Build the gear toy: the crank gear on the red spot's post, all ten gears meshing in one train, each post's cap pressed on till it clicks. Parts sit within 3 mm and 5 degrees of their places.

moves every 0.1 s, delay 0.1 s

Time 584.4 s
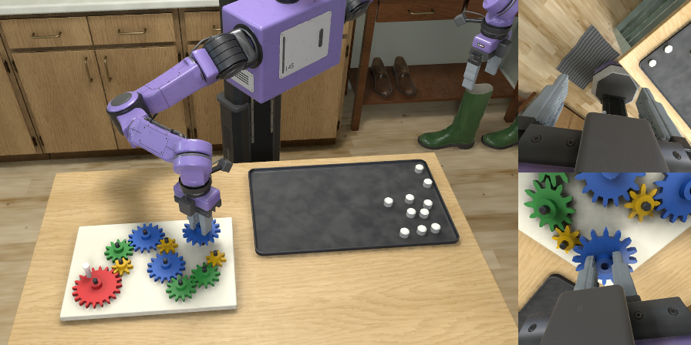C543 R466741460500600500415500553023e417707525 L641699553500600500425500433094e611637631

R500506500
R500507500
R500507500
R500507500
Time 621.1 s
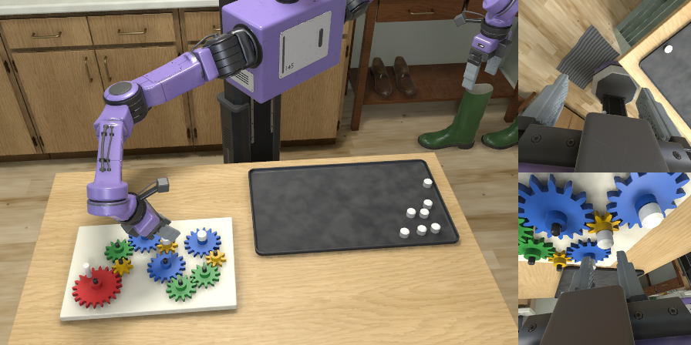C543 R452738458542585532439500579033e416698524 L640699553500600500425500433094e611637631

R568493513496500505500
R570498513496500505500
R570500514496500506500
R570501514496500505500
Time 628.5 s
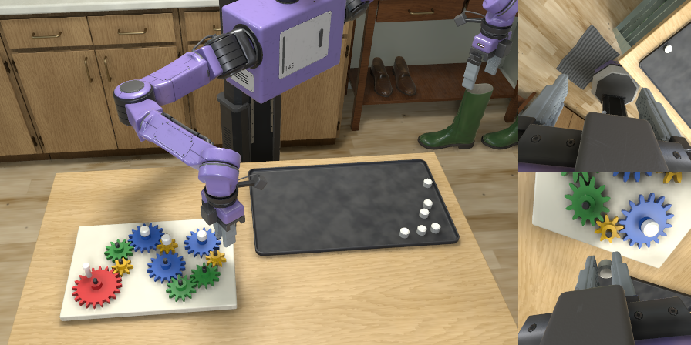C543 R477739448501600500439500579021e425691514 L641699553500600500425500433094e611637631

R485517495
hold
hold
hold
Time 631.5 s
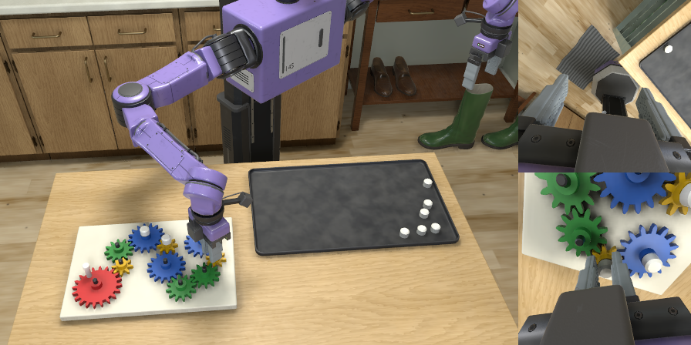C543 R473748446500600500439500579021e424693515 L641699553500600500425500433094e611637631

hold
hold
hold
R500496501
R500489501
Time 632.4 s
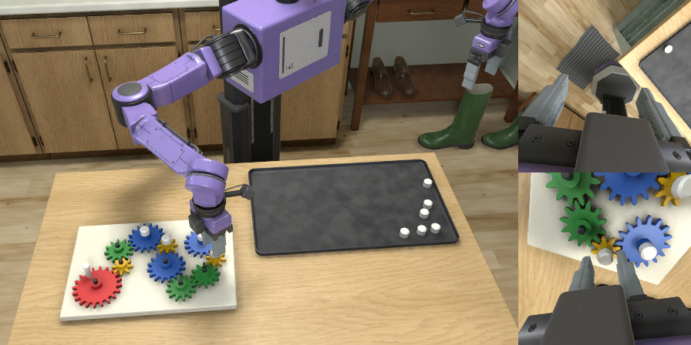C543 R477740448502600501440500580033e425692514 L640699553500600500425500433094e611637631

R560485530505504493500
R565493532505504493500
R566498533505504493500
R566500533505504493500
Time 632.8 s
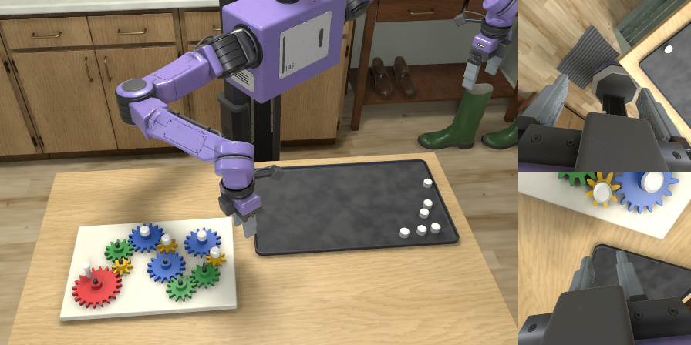C543 R497736459509599506444500583033e429687511 L641699553500600500425500433094e611637631

R567500534505504492500
R567500534505504492500
R567500534505505492500
R567500533505505492500e527485486
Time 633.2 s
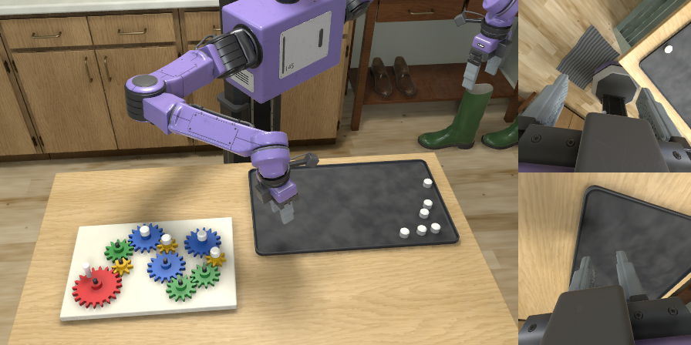C543 R518736470517598511448500585033e436681506 L641699553500600500425500433094e611637631

R567500533504505491500e530487486
R567500533504504491500e533488486
R567500533504504491500e535487487
R568499533504504491500e538487488
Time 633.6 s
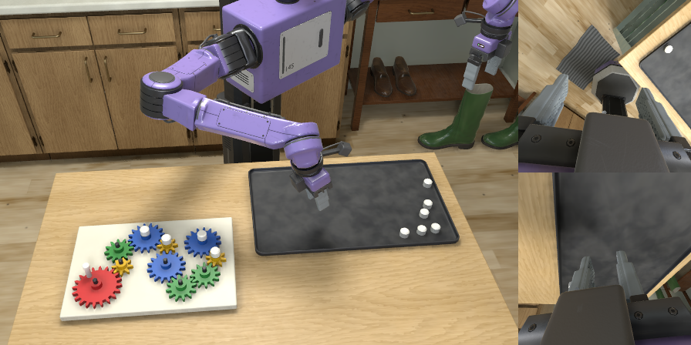C543 R540736481526596514452500588033e447676501 L641699553500600500425500433094e611637631

R568499533504505491500e541489489
R568499532504505491500e544491490
R567499532504505491500e544492492
R567499532504504491500e548486496
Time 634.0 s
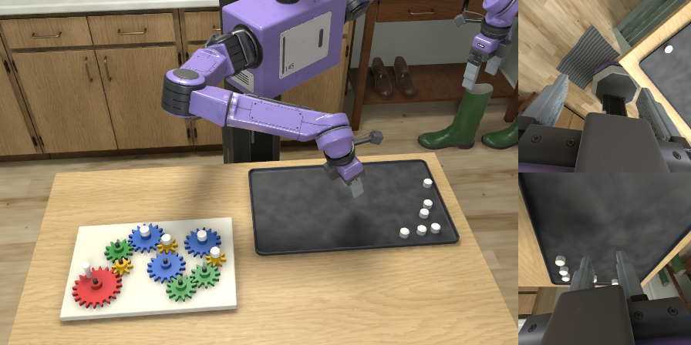C543 R562735491535592517457499590033e461672498 L641699553500600500425500433094e611637631

R567499533503504491500e552479501
R568499532503504491500e556472507
R568499533503505491500e558470513
R567499532503505491500e560472518
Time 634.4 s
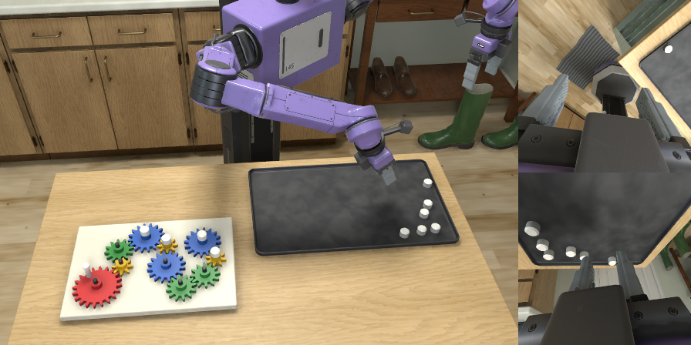C543 R584735503544588519461499592033e479664500 L641699553500600500425500433094e611637631

R566501531502505491500e561477522
R565507530502505491500e561484524
R560516527502505491500e557493523
R548529521502505491500e547506516
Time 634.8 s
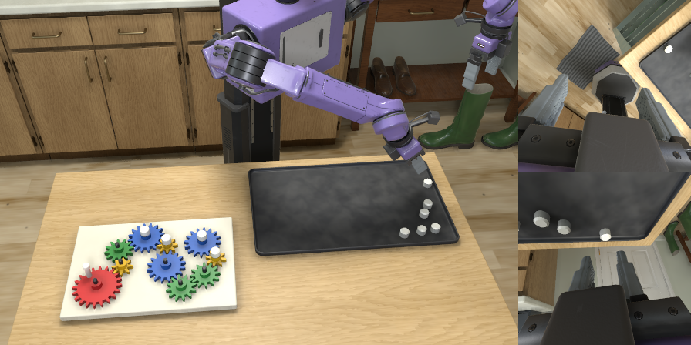C543 R605737513552583520466499594033e499658507 L641699553500600500425500433094e611637631

R533535513502504491500e532515507
R517533506501503493500e518518500
R507525501
R502514499500501497500
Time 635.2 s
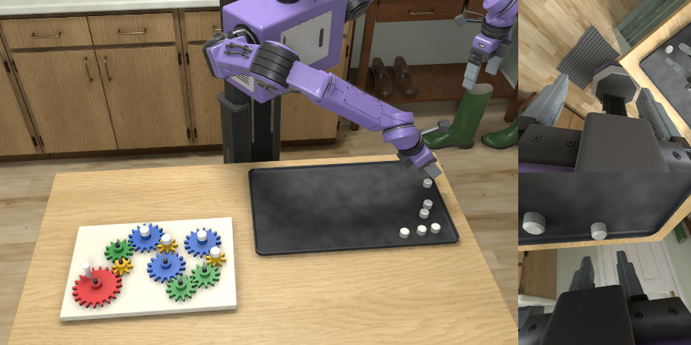C543 R613748517559579519469500595033e508663509 L641699553500600500425500433094e611637631

hold
hold
hold
hold
R499503500
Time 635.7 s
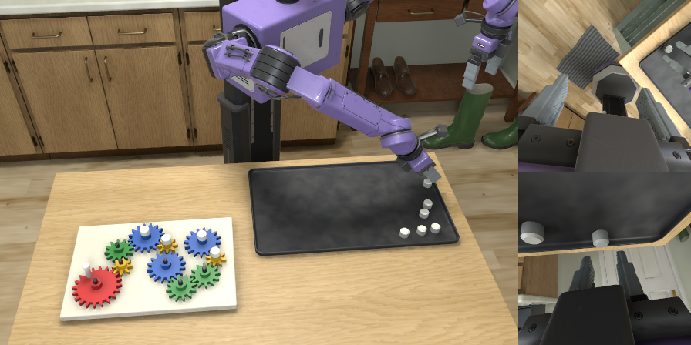C543 R613749517560578519470500595033e508664508 L641699553500600500425500433094e611637631

R498507500
R498513500
R499516499
R499516499
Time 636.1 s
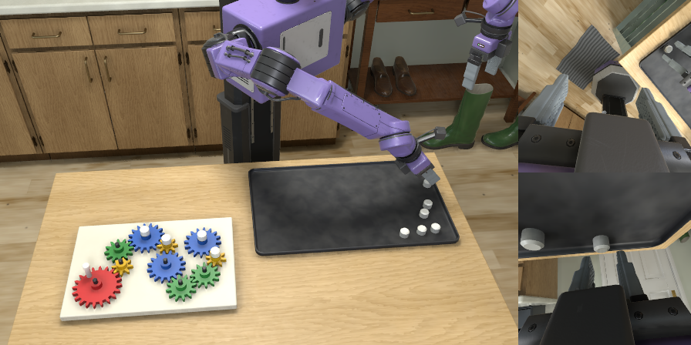C543 R613752517560578519470500595033e508666508 L641699553500600500425500433094e611637631

R500513500
R500507500
hold
hold
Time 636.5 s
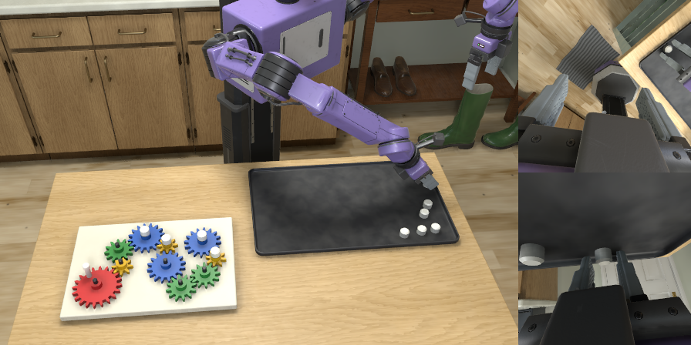C543 R613756516560578519470500595033e509668508 L641699553500600500425500433094e611637631

R499500500500500500467
hold
hold
R500500500
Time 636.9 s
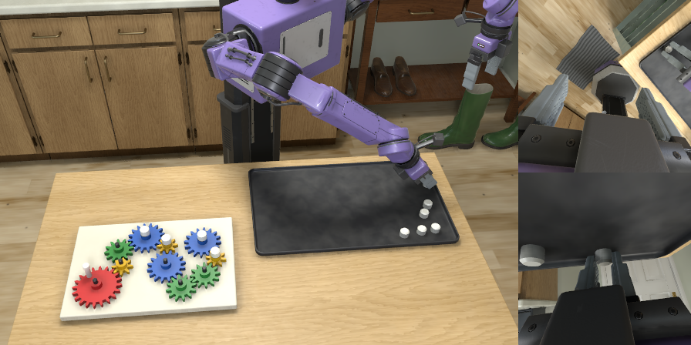C543 R613756516560578519470500595021e509668508 L641699553500600500425500433094e611637631

R500499500
R500493500
R500484500
R497468499500501500500
R492455498500502500500
R479449494500503500500
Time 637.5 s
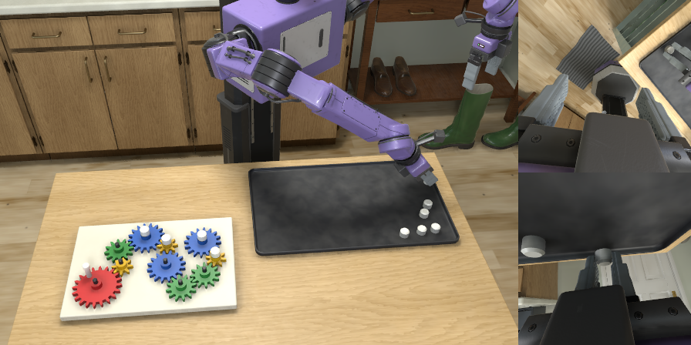C543 R613750516560578519470500595021e506662509 L641699553500600500425500433094e611637631

R464452490
R450465485500503500500
R439480481500503501500
R434492479500503501500
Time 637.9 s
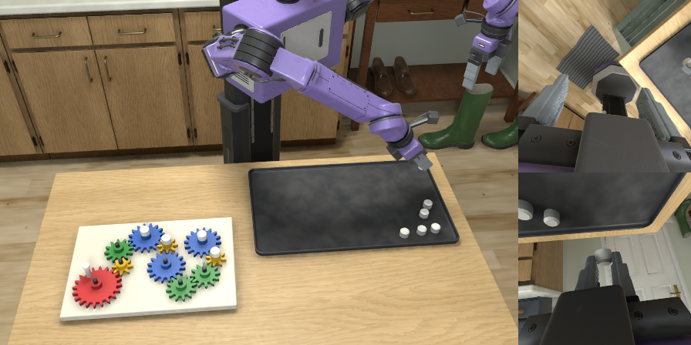C543 R601735513561577516474501597021e491651509 L641699553500600500425500433094e611637631

R432498479500503501500
R432500479
R432500480501503501500
R432500480e432507503
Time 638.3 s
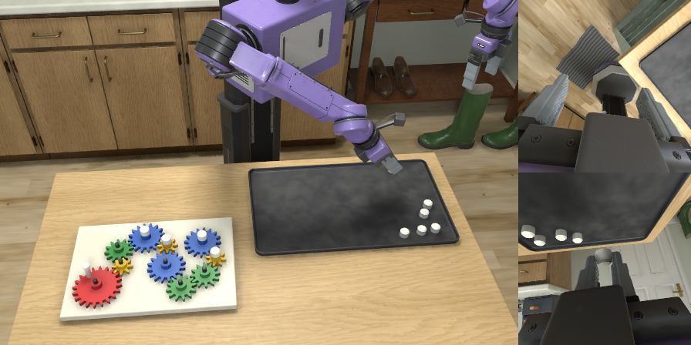C543 R579734505562577514477501597021e470649508 L641699553500600500425500433094e611637631

R432501480500503501500e431511507
R432501479500503501500e431516511
R435502480500503501500
R448502485
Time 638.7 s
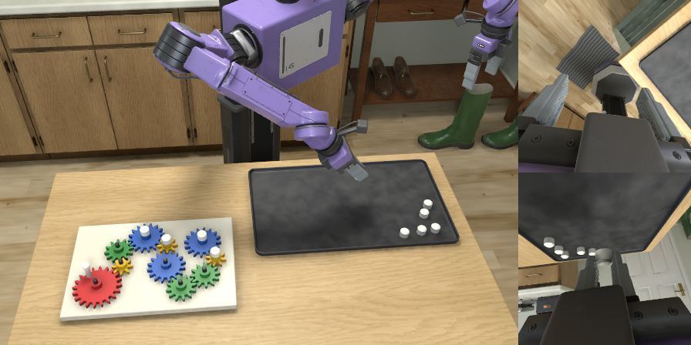C543 R557733498562577511481501598021e448653511 L641699553500600500425500433094e611637631

R463501490e461520510
R476501494500501501500e466532504
R482501497501500501500e462557498
R483501497e460592496
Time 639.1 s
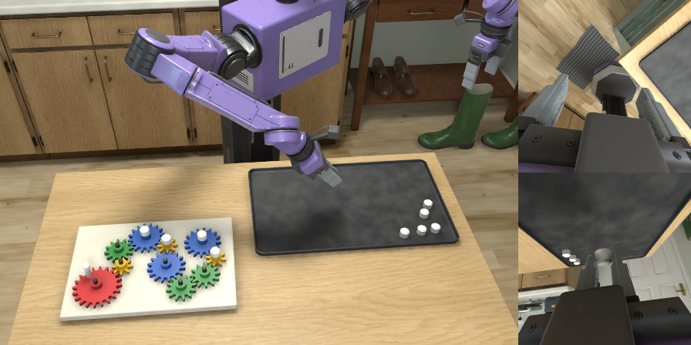C543 R544733494562578511482500598021e434663513 L641699553500600500425500433094e611637631

R481501494500501500500
R480501490499502500500
R476501488499503500500e485587515
R470501488499503501500e488559521
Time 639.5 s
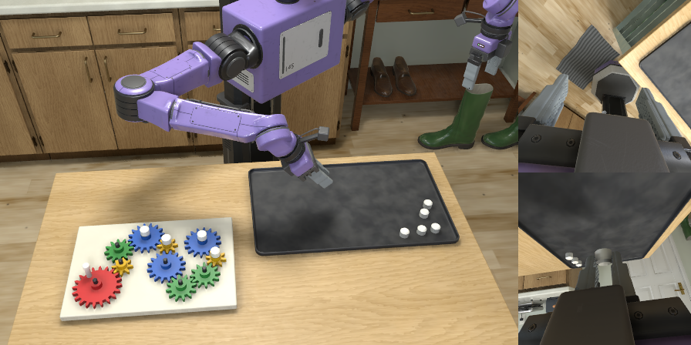C543 R538733493563577511483500598021e425698515 L640699552500600500425500433094e611637631

R462502487e486542526
R454502485499503501500e483533531
R445502482500503501500e481525534
R437501480500503501500e482523537
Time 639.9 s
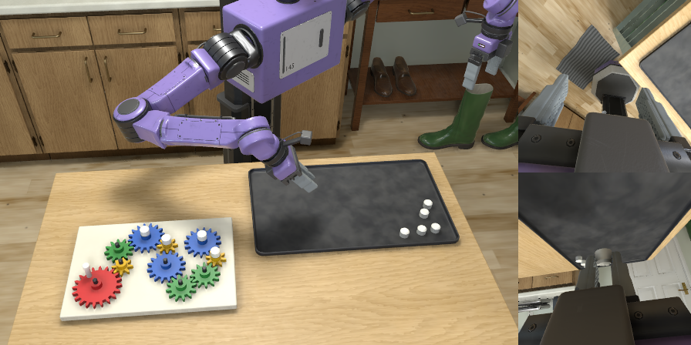C543 R527733489563577509485500599021e419712524 L641699553500600500425500433094e611637631

R432501478500503502500e484522537
R431501478500503502500e488520534
R431501478500503502500e490515530
R431501479501503501500e493512525
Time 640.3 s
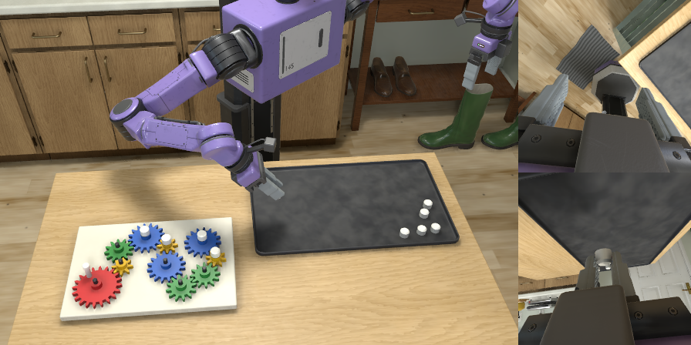C543 R506733481563577507489501599021e415719536 L641699553500600500425500433094e611637631

R430501479501503501500e494508522
R430501479501503501500e495505517
R431501478500504501500e495500513
R431501478e495497509
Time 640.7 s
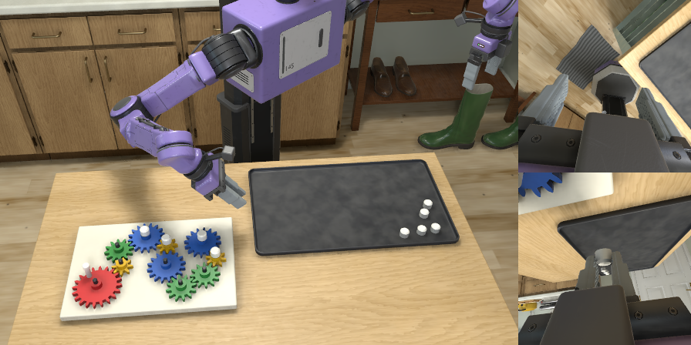C543 R483734474563577505492500600021e413721542 L641699553500600500425500433094e611637631

R431501479500503501500e495494505
R430500479500503501500e496492501
R430501479500504501500e496490498
R431500479500504501500e497488494
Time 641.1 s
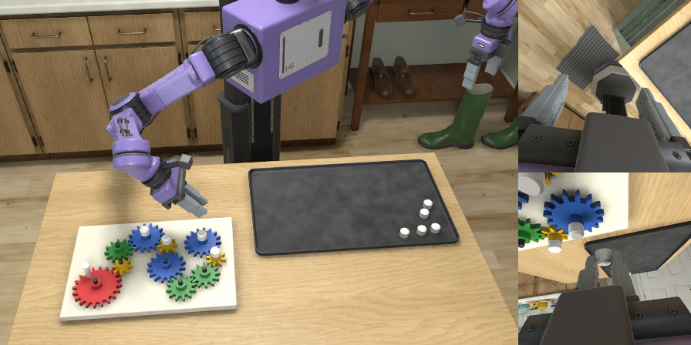C543 R461734467563577502496500600021e412719543 L641699553500600500425500433094e611637631

R431500479500504501500e498486490
R431500479500503501500e499483485
R431502479500503501500e498475483
R434505480500503501500
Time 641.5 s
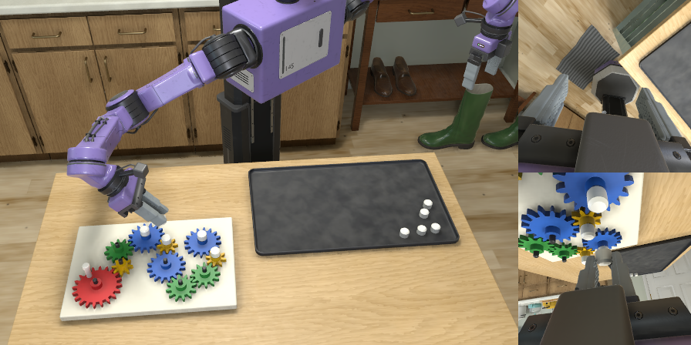C543 R439734460563577500500500600021e411714539 L641699553500600500425500433094e611637631

R441511482500503501500
R453513486499503501500
R471511491
hold
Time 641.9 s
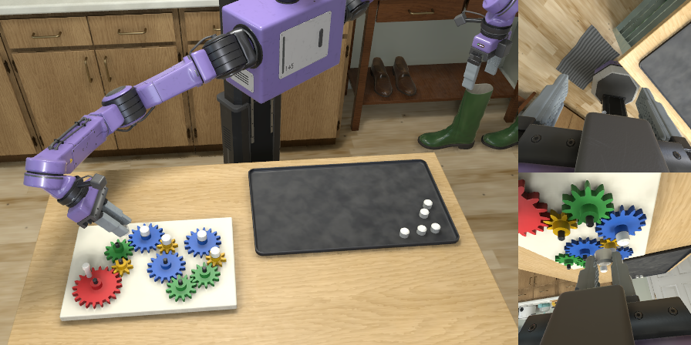C543 R421737454563577498503500600021e412708533 L641699553500600500425500433094e611637631

R496501499500501501500
hold
hold
R499506499
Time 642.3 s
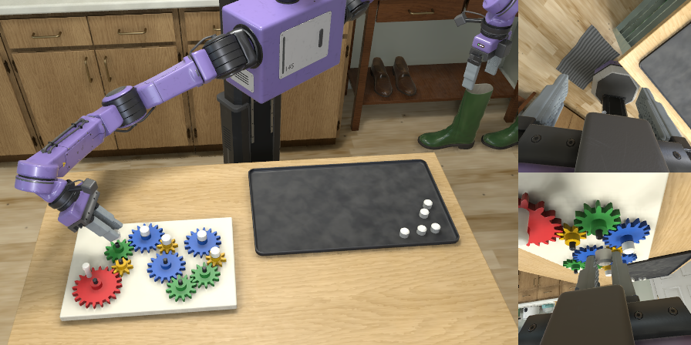C543 R419738453563578497504500600021e412707533 L641699553500600500425500433094e611637631

R498511499
R498511499
hold
hold
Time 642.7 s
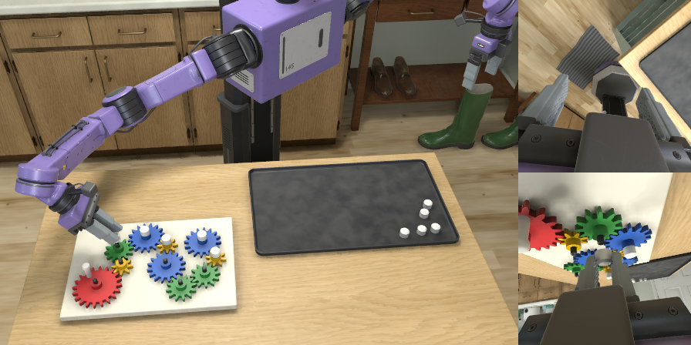C543 R418740453563578497504500600021e413708533 L641699553500600500425500433094e611637631

hold
R501503500
R501506500
R501509499
R500509500
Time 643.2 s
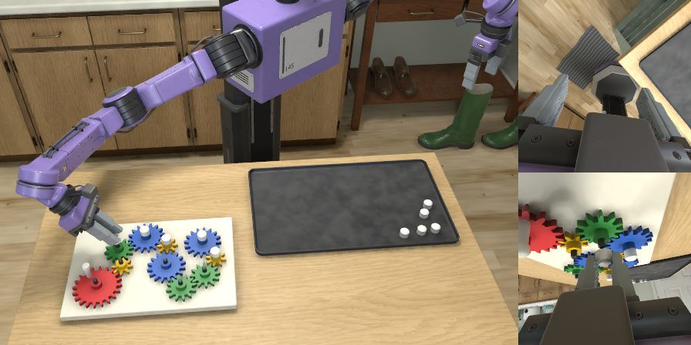C543 R418742453563578498504500600021e413708533 L641699553500600500425500433094e611637631

R500510500
R500511500
R501510500e502507500
R502509500
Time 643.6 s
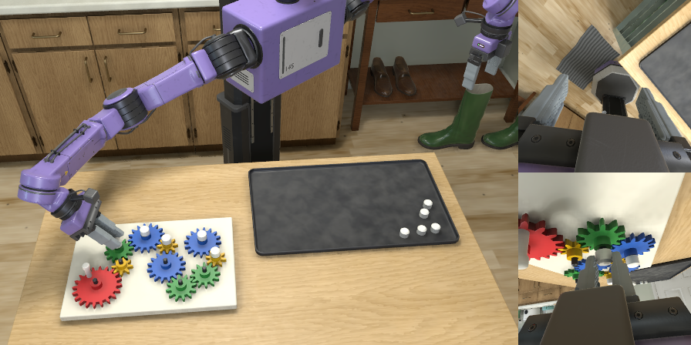C543 R418745453563578497504500600021e413709533 L641699553500600500425500433094e611637631

hold
hold
hold
hold
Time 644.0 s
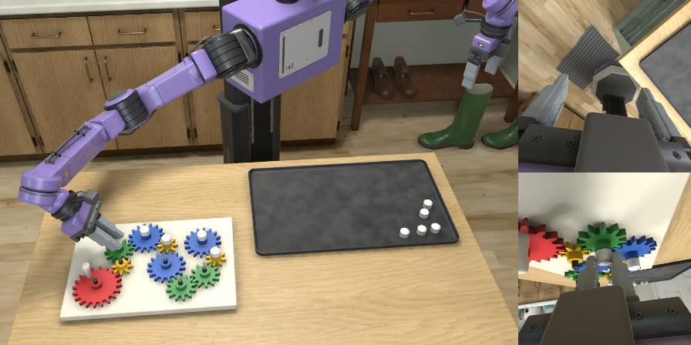C543 R418745453563578497505501600021e413710533 L641699553500600500425500433094e611637631

R501502501
R500499501
R500498501
R499498501
hold
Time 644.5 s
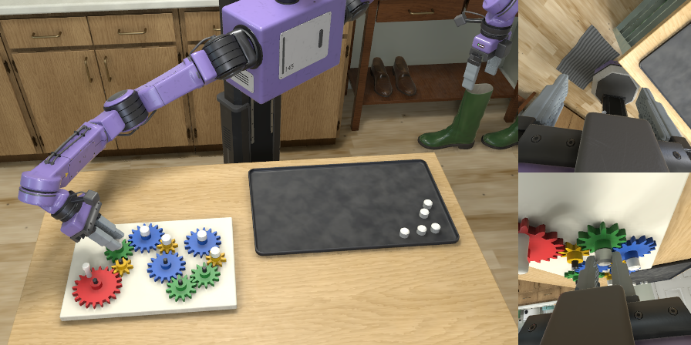C543 R418745453563578497504500600021e413710533 L641699552500600500425500433094e611637631

hold
hold
R500499501
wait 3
R500499501500500500512
hold
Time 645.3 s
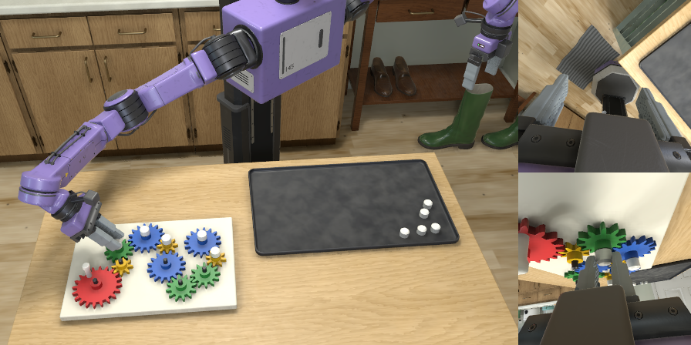C543 R418745453563578497504500600026e413710533 L641699552500600500425500433094e611637631

hold
hold
R500498500
R500490500
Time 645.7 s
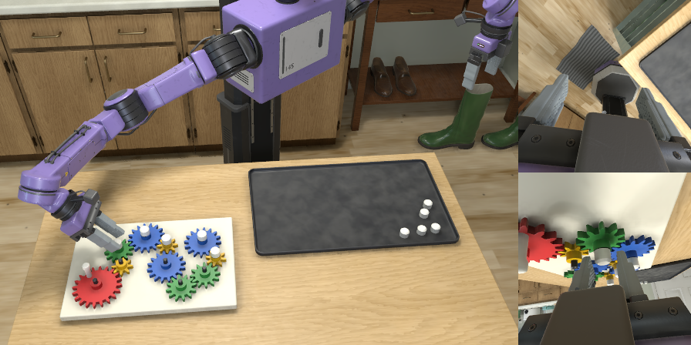C543 R418745453563578497504500600033e413710533 L641699553500600500425500433094e611637631

R506481501500498501500
R520472503500494503500
R537471505500489505500 L501500501
R553477507500486506500e499499502
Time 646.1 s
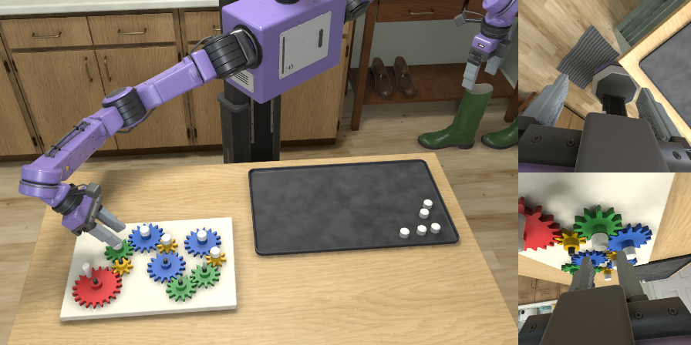C543 R423738454561579500499500600033e412708533 L640699553500600500425500433094e611637631

R562487509500484507500 L501500500
R568495509499483507500
R569499509499483507500
R570501509499482506500
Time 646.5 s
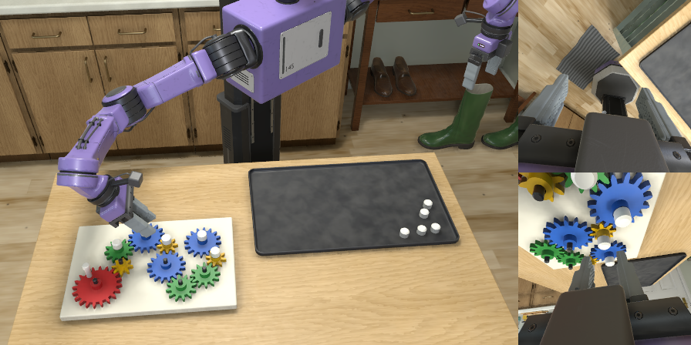C543 R444735457553584510481500598033e412707533 L641699553500600500425500433094e611637631

R570501509499482506500
R571501509498482506500
R570501509497483506500
R570501509497483506500
